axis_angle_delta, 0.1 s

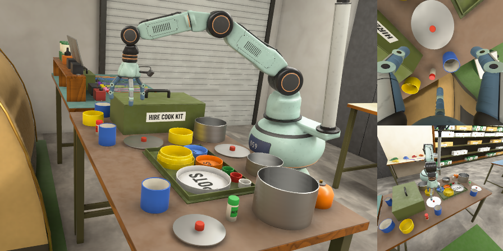R 600 -203 193, -1 0 -100, 93 38 0, 131, tips 0 -73 147, 63 37 147, -63 36 146. Base. Camera 976 1087 490, -44 -85 -28, -90 43 9

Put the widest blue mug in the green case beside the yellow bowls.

position: 0.0 0.0 0.0; gripper: 13.0; thumb: 0.0 0.0 0.0; index: 0.0 0.0 0.0; middle: 0.0 0.0 0.0
base: 0.0 -1.8 -0.1
